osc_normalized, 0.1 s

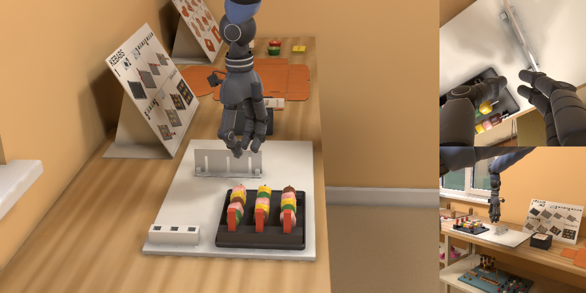R 646 57 111, -1 -2 -100, -26 -96 3, 18, tips 0 -21 176, 15 20 178, -15 20 178. Base. Camera 147 1182 651, 41 -82 -40, -90 -43 -4

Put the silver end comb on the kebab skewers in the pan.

[0.109, -0.037, -0.002, -0.003, -0.003, 0.182, 0.76, 0.000, 0.000, 0.000, 0.000, 0.000, 0.000, 0.000, 0.000, 0.000, 0.000, 0.000, 0.000]
